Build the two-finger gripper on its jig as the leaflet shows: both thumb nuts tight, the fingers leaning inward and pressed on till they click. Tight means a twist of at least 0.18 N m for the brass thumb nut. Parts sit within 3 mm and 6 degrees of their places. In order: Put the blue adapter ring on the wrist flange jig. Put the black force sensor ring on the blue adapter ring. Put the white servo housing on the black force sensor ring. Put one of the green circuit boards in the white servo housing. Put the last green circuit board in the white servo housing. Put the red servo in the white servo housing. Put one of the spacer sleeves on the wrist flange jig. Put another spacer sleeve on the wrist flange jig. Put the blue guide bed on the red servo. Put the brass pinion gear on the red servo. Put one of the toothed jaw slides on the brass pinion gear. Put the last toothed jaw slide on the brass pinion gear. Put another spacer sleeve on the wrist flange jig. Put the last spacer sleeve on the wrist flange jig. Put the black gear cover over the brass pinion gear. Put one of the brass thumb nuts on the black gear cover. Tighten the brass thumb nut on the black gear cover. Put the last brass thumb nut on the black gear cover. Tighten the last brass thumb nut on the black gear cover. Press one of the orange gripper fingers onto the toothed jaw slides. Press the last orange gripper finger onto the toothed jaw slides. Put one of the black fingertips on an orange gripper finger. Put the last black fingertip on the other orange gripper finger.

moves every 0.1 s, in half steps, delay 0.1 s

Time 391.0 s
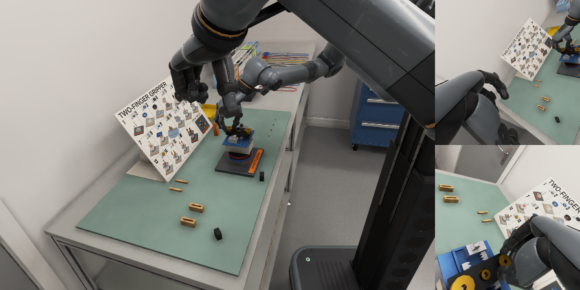C533 R499623465494600497403493478016t516528623i525562625m506560624r487540563e602591519 L493547350499600500565501424032t517487609i527421610m506456575r487460567e576546298

R502500501500544500500r500500497
R502500501500544500500
R502500501500538500500t506521494i499487496r500501497
R502500501500530500500t508524492i499486495m500489495
R502500501500520500500t509526491i499485495m500487494r500501498
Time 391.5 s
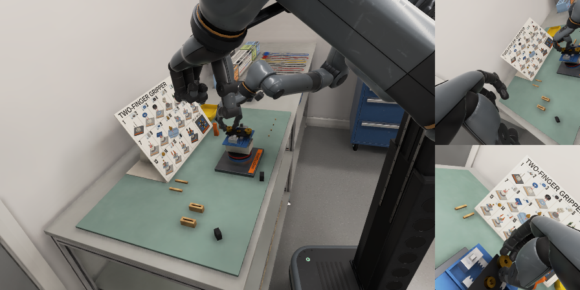C533 R499623465493600499401493514016t512528623i525561625m506561625r487541559e603597508 L493547349500600500565500424032t517487609i527421610m506456575r487460567e576546298

Rt510528490r500501498
Rt511527490r500501499
hold
hold
Rt512527490i499484494
